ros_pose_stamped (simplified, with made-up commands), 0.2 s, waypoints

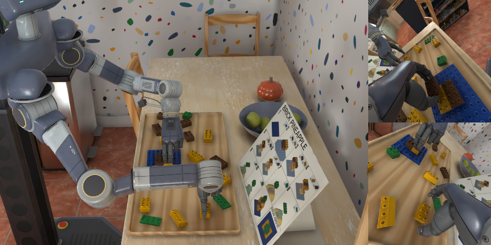R 567 -258 790, 0 0 -100, 9 100 0, 78, tips 15 0 124, 24 93 126, 6 94 125, -10 40 66, -21 39 60. L 446 -24 805, 0 0 -100, -3 100 0, 41, tips 15 -18 124, 24 -73 125, 7 -74 125, -10 -42 56, -22 -41 51. Base. Camera 512 -1270 1734, 0 84 -54, 100 -1 -2
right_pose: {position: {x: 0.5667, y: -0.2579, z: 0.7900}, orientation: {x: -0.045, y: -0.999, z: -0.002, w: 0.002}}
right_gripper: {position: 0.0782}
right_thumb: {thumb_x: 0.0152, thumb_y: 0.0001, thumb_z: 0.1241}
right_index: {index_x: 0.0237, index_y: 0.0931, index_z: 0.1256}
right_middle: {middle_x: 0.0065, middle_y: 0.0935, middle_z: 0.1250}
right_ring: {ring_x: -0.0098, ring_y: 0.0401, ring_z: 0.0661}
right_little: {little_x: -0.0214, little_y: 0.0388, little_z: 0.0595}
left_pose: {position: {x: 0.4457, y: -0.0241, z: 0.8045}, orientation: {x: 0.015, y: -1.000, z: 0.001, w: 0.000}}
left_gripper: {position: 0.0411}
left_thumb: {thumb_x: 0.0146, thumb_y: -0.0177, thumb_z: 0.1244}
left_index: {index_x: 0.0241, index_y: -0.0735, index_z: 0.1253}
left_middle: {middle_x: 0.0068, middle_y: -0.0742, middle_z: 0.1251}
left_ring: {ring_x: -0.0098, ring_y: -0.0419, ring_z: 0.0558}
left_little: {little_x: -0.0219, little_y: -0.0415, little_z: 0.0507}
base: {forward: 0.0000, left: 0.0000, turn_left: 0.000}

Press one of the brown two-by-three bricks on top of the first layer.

right_pose: {position: {x: 0.5667, y: -0.2580, z: 0.7901}, orientation: {x: -0.045, y: -0.999, z: -0.002, w: 0.002}}
right_gripper: {position: 0.0679}
right_thumb: {thumb_x: 0.0152, thumb_y: 0.0059, thumb_z: 0.1241}
right_index: {index_x: 0.0237, index_y: 0.0894, index_z: 0.1246}
right_middle: {middle_x: 0.0065, middle_y: 0.0887, middle_z: 0.1250}
right_ring: {ring_x: -0.0098, ring_y: 0.0403, ring_z: 0.0653}
right_little: {little_x: -0.0212, little_y: 0.0387, little_z: 0.0595}
left_pose: {position: {x: 0.4441, y: -0.0245, z: 0.7961}, orientation: {x: 0.030, y: -1.000, z: 0.003, w: 0.005}}
left_gripper: {position: 0.0262}
left_thumb: {thumb_x: 0.0186, thumb_y: -0.0581, thumb_z: 0.1101}
left_index: {index_x: 0.0215, index_y: -0.0513, index_z: 0.1192}
left_middle: {middle_x: 0.0058, middle_y: -0.0541, middle_z: 0.1181}
left_ring: {ring_x: -0.0099, ring_y: -0.0418, ring_z: 0.0563}
left_little: {little_x: -0.0215, little_y: -0.0415, little_z: 0.0506}
